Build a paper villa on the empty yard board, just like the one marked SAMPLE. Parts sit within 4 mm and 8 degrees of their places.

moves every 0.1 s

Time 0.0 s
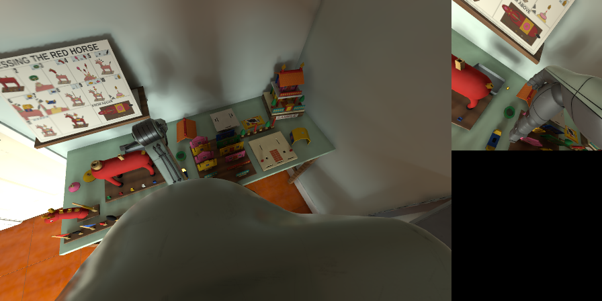C559 R424663363500600500467500594115t519487648i527625649m505626650r484626645e477659280 E481560

hold
hold
Ri501500500m501500500r500488501
Ri502500500m502500500r500451492
Ri503500500m502500500r502431465
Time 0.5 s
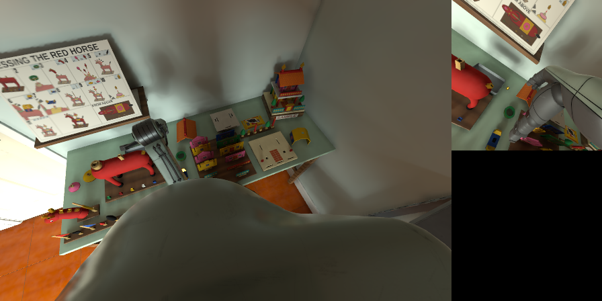C559 R424663363500600500467500594115t519487648i528625649m506626650r484604646e477659280 E481560

Rm502500500r503443438
Rr504475447
hold
Rr500500492
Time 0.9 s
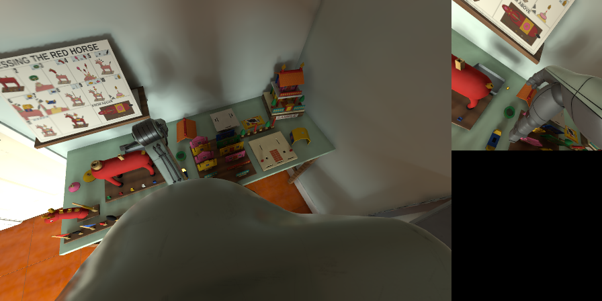C559 R424663363500600500467500594115t519487647i530625649m508626650r487548581e477659280 E481560

hold
B495500503
B484500510
B470500519
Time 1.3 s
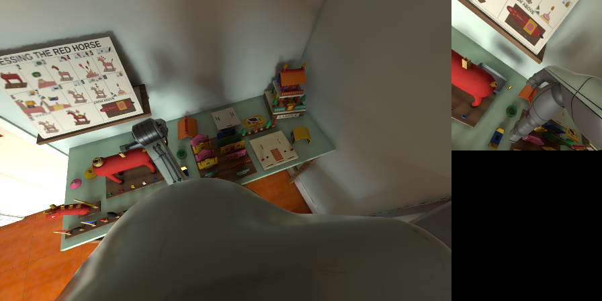C560 R424664362500600499467501594115t519487647i530625649m508626650r487548580e478659280 E481560

B461499525
R501497495 B461499525
B469499519
R500502504 B483500510
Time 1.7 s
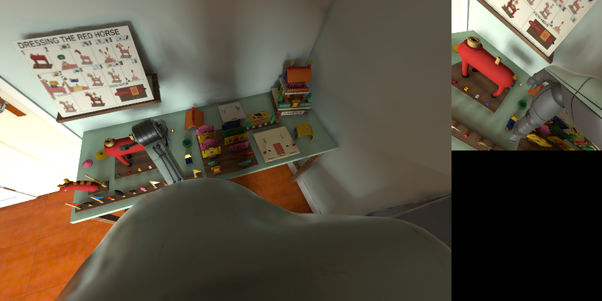C559 R424663363500600501467499594115t519487647i530625649m508626650r487548580e477659283 E481560

hold
hold
hold
hold
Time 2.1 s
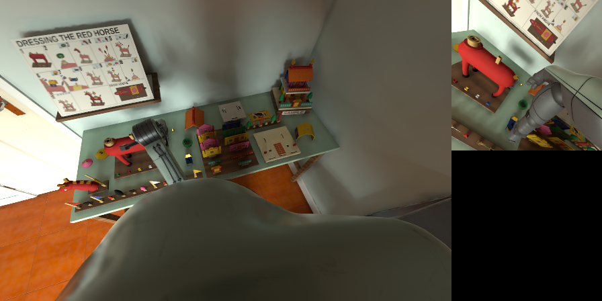C559 R424664363500600500467500594115t519487647i530625649m508626650r487548580e478659279 E481560

R503499498i500499500
R513501500t500504501i500494501m500496500
R525504502t500507501i500491501m500493500
R538506502501501500500t500509501i500489500m500490500
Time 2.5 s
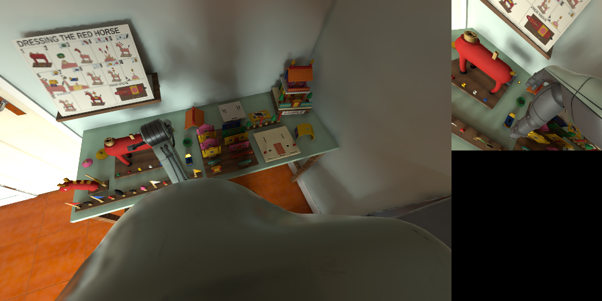C559 R432664363500600500467500594107t520493649i530616650m508620650r487548580e480660278 E481560

R548506501t500510500i500490500m500490500
R552506501501501501500t500510500i500490500m500490500
R552507502t500510500i500490500m500490500
R552507502501501500500t500510500i500490500m500489500
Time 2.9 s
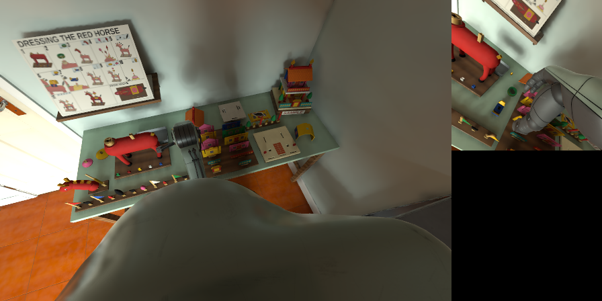C559 R454667364498600502468498595080t520506649i530603650m508607650r487548580e489662271 E481560

R552507502t500511500i500490500m500489500
R552507501501501499500t500511500i500490500m500489500
R552507501501501499500t500510500i500489500m500489500
R552507502501501499500t500510500i500489500m500489500
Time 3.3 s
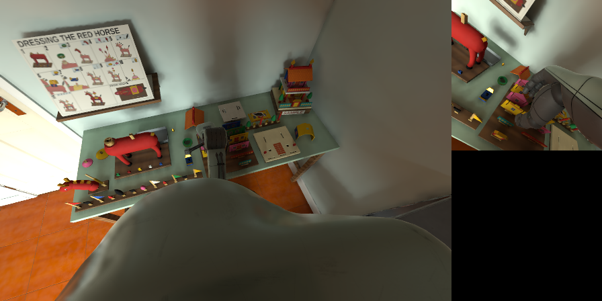C559 R477670365498600503469496595053t520519649i530589650m508592650r487548580e494663266 E481560

R552507502501501500500t500509500i500489500m500490500
R552508502501501500500t500509500i500489500m500490500
R552508501502502499500t500510500i500489500m500490500
R552508501502502499500t500511500i500494500m500489500
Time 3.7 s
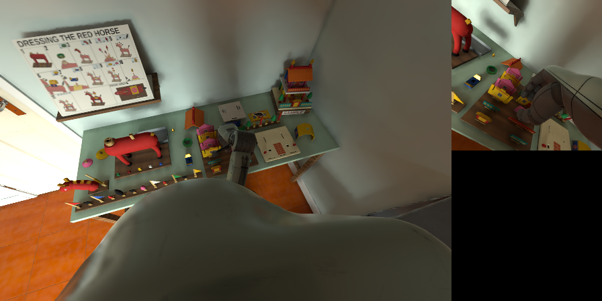C559 R501674366498600506470494595027t520531649i530575650m508579650r487548580e497663264 E481560

R552509502t500510500i500496500m500495500
R551510502501501500500t500504500m500496500
R548512502m500499500
R535515501t500504499i500497499m500496499r500500499
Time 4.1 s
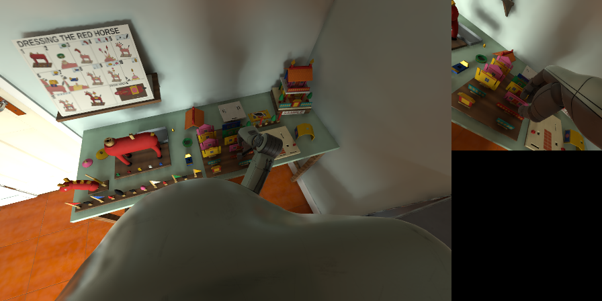C559 R522679367497600507471492595017t520537649i530573650m508574650r487548580e501663267 E481560

R520516501t500502500i500500499m500499500r499500500
R508510501i500501500r499500500
R502503500r500500501
Rr501500500
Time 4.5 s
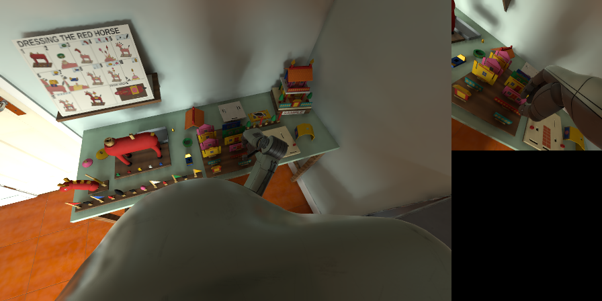C559 R526682367497600507471492596015t520539649i530573650m508572650r486548580e502662267 E481560

hold
hold
R499504500e500504501
R499512500e500512501
R500519500e500519500
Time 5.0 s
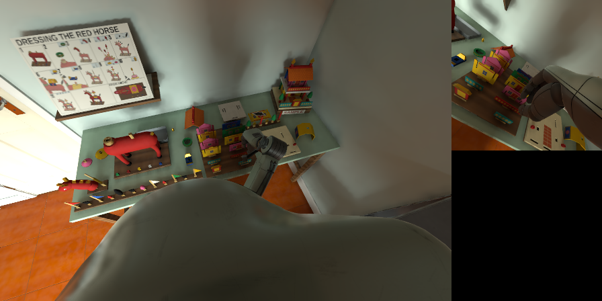C559 R526682367498600507471492596015t520539649i530573650m508572650r487548580e502663267 E481560

R500524500e500521499
R500526500e499521499
R500524500e499521499
R500520500e500521500
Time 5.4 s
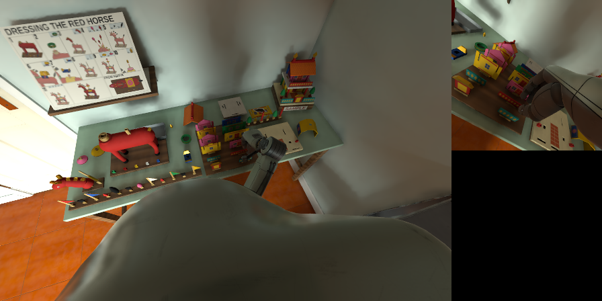C559 R526684367497600507471492596015t520539649i530573650m508572650r487548580e502663266 E481560

R500519500e500521501
R500519500e501521501
R500515500e501520503
R500508500e501513503
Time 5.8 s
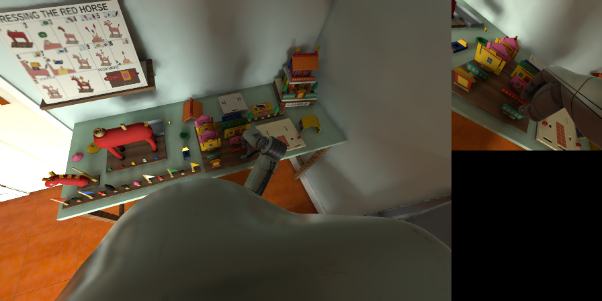C559 R526683367498600507471492596015t520539649i530573650m508572650r487548580e502663267 E481560

R500502500
hold
hold
hold
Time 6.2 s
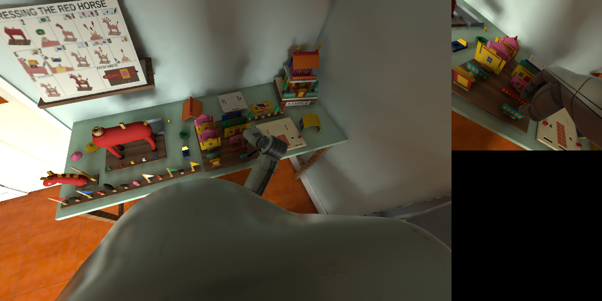C559 R526682367498600507471492596015t520539649i530573650m508572650r487548580e502662267 E481560

R500511500
R500522501499500499500
R500527501
R500528500t500503500i500498500m500498500
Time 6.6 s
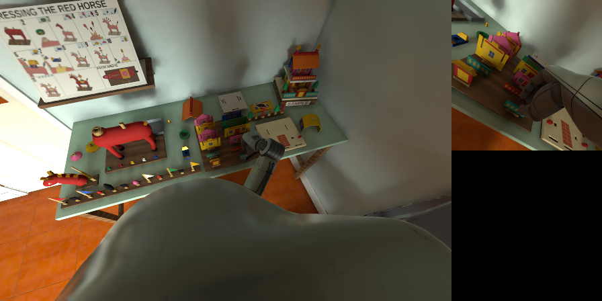C559 R526688367498600506471493596015t520539649i530573650m508572650r487548580e501663265 E481560

R501526500t500506500i500495500m500495500
R501521500i500494500m500495500
R500512499t500506500i500494500m500494500
Rt500505500i500494500m500495500
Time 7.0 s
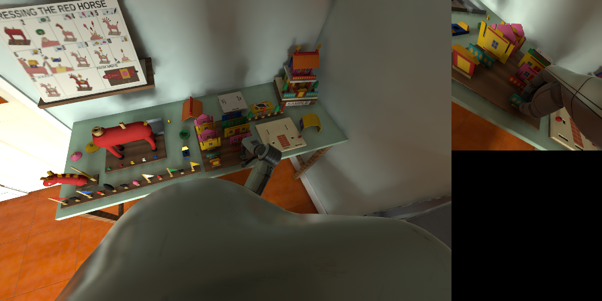C559 R526699367498600506471494596003t520545649i531567650m508567650r487548580e500663263 E481560

Ri500495500m500495500
R500500500t500506497i499497498m500498498r500500499
Rt501512495i499496497m500496496r500500497
Rt502517494i498494497m499494496r500500496
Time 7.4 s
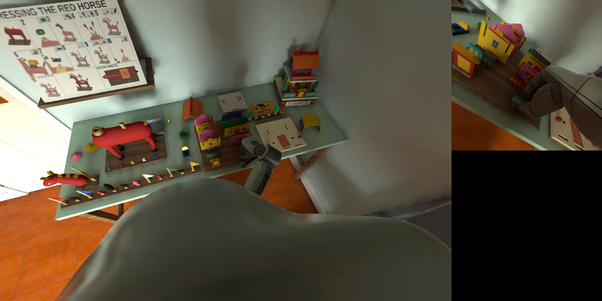C559 R526699367498600506471493596000t520546649i531565650m508565650r487548578e500663263 E481560

R500498500t502515495r500500496
R502487501i499493497r500500497
R508477502i499492497r500500497
R526478507r500500497
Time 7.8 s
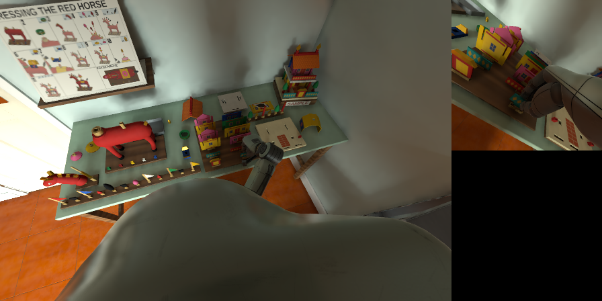C559 R527695368499600507471493596000t520548648i531566650m508566650r487548574e501663265 E481560

R543485511r500501497
R552492513r500501497
R554495513
R554497513r499501497
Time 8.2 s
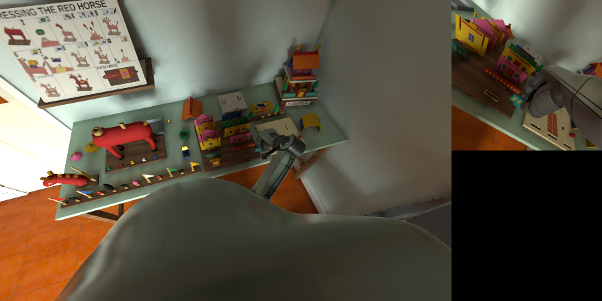C559 R548689373498600506471493596000t520548648i531566650m508566650r487549570e512659277 E481560

R553498513
R553499513
R553499513r500502499
R554499513
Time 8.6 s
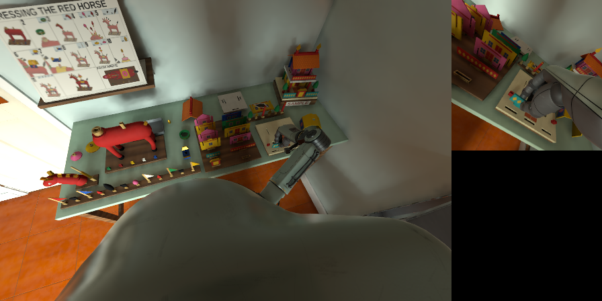C559 R569689378498600506471493596000t520548648i531566650m508566650r486550568e528652288 E481560

R553500513
R549502512501500499500
R545503511
R537507509
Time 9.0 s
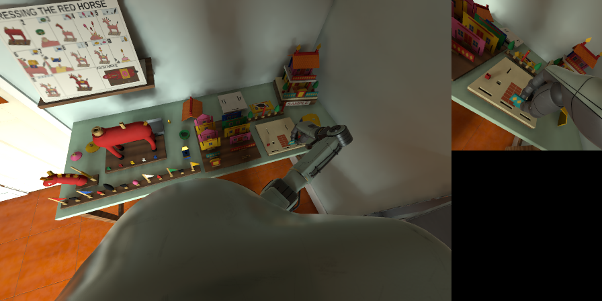C559 R594690385497600506471493595000t520548648i531566650m508566650r486552567e544640297 E481560

R526512507
R513512503
R504505501
hold
